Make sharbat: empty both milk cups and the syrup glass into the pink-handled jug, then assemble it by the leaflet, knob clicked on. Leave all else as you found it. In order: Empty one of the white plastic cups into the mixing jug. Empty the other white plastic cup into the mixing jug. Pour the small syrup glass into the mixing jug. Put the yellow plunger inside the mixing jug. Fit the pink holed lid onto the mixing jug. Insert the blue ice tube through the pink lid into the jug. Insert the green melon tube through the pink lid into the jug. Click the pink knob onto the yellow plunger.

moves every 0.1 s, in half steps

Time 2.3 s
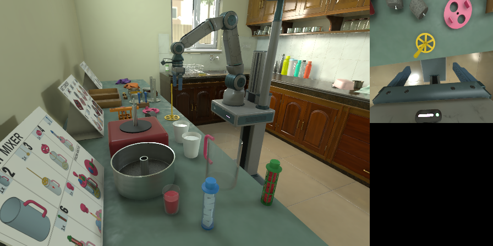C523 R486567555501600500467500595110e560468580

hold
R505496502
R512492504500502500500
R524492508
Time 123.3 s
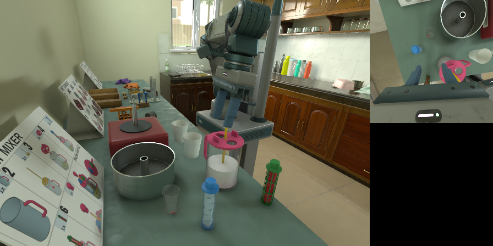C523 R523549364483598494466499594053e527502455

R481536439496430508500e486544473
R479544446494430506500
R483548453496434506500
R485550463495440504500
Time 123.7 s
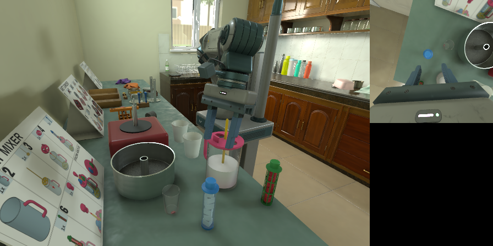C523 R519558352484597483425500566053e523510450

R490544472495452504500
R491532482496468501500
R495520493498484501500
R499510496500494500500
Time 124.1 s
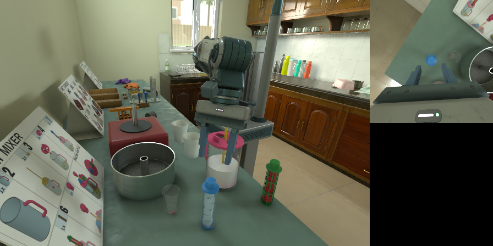C523 R517565348488597477411500545053e520513450

R500502500500498500500
hold
hold
hold
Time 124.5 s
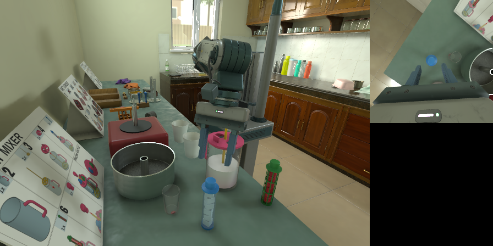C523 R517566348489597477410500544053e519514450

hold
hold
hold
hold
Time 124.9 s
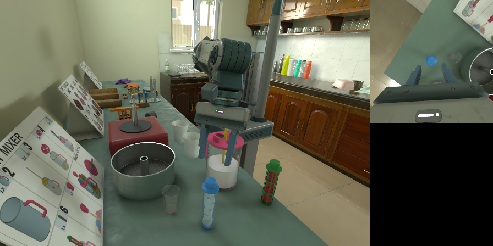C523 R517566348489597477410500544053e519513450

hold
hold
hold
hold
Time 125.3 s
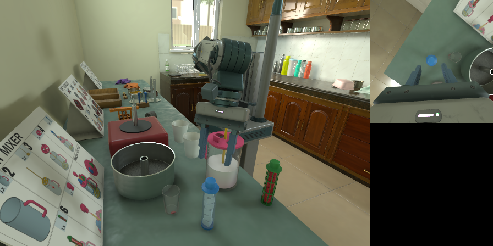C523 R517566348489597477410500544053e519513450

hold
hold
hold
hold
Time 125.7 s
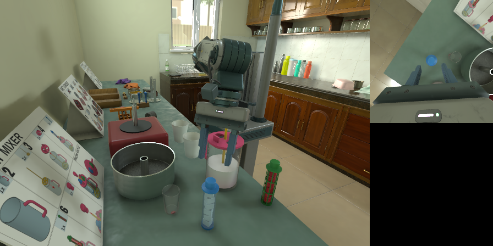C523 R517566348489597477410500544053e519513450

hold
hold
hold
hold
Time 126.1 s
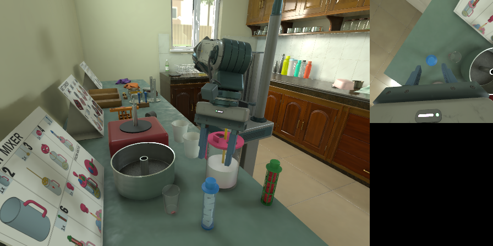C523 R517566348489597477410500544053e519513450

hold
hold
hold
hold
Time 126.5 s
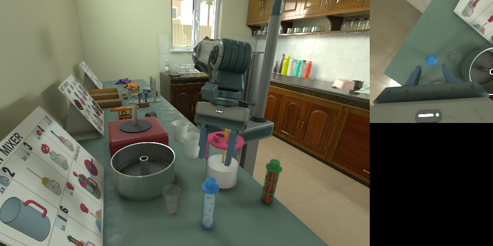C523 R517566348489597477410500544053e519513450

hold
hold
hold
hold
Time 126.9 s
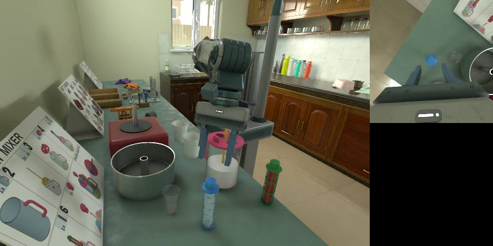C523 R517566348489597477410500544053e519513450

hold
hold
hold
hold
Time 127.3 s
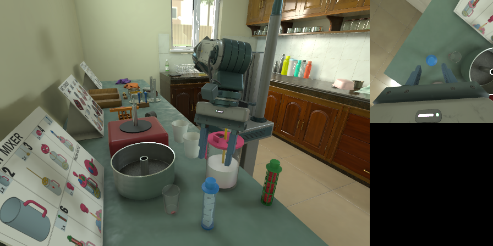C523 R517566348489597477410500544053e519513450

R497508499
R497520497
R495540491
R494552489
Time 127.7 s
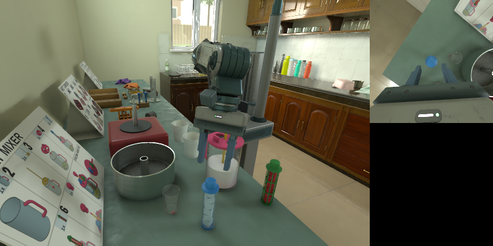C523 R517570347488597477410500544053e519515449

R496554489
R496546489
R495532493
R497518497e492514496
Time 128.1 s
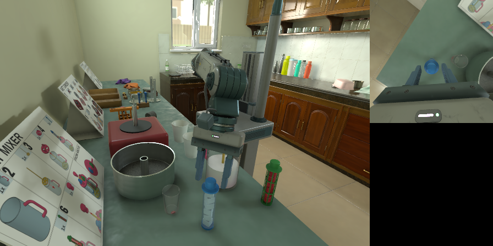C523 R516579345489597477410500544053e518520447

hold
R500502500
hold
R500500500500500500460
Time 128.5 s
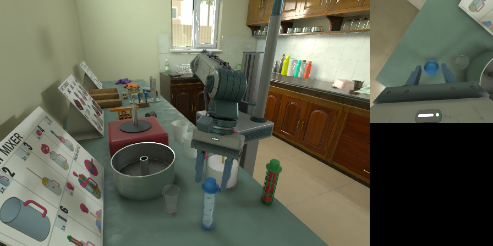C523 R516580345489597477410500544053e518521446

R498500501500500500460
R500500500500500500460
hold
hold
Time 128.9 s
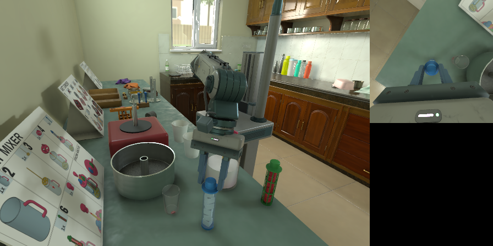C523 R515580345489597477410500544038e518521446

R498500501500500500475
hold
hold
hold
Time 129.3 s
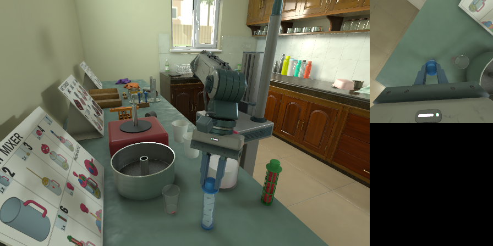C523 R515580345489597477410500544024e518521446

hold
hold
hold
hold
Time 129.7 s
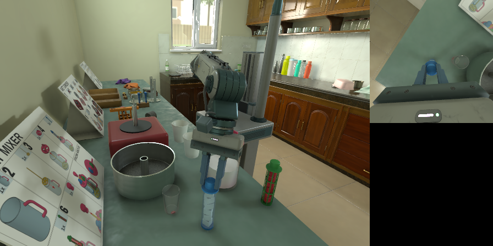C523 R515580345489597477410500544024e518521446

hold
hold
hold
hold
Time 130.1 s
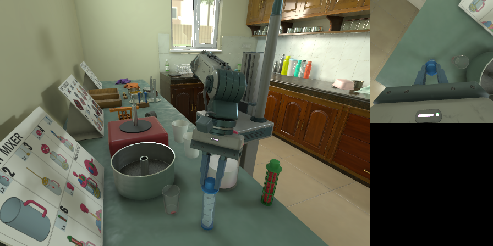C523 R515580345489597477410500544024e518521446

hold
hold
R501490502
R501480504500498500500
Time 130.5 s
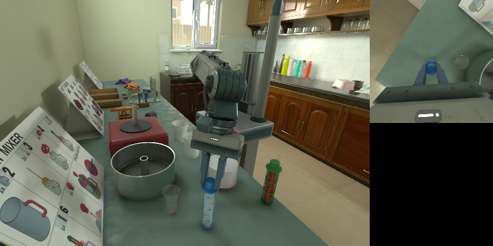C523 R515580345489597477410500544024e518521446

R505458509498492501500
R510440516500484500500
R516418528500474500500
R520402540500464500500
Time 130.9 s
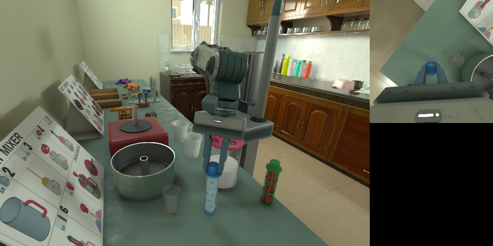C523 R517568348491597476406500534024e517514450

R525392548500454500500
R529392553500448500500e483450548
R534398560502444499500e480454552
R537408570502442499500e479454556
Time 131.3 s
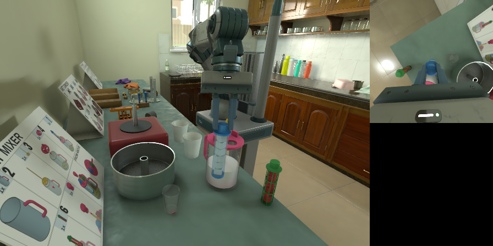C523 R523546359500596474400500499024e513503461

R543426580500440500500e474452566
R546448588500442500500e472456571
R543472587502452499500e471464569
R538492578502462499500
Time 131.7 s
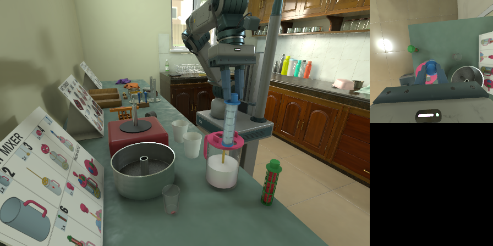C523 R532534376510596475408499460024e508493475

R528504556502474499500
R516508535502484499500
R508506516
hold
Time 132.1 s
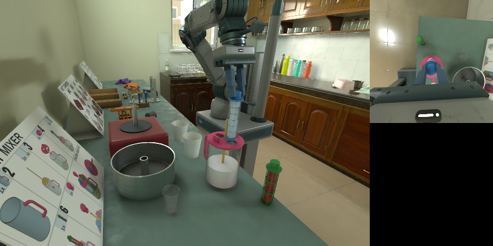C523 R536535384513597478415500448024e505491482

R503500501
hold
hold
hold
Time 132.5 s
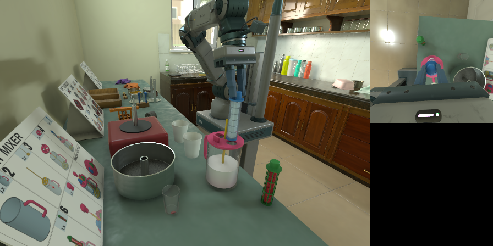C523 R536536385513597478415500448024e505491482

hold
hold
hold
hold
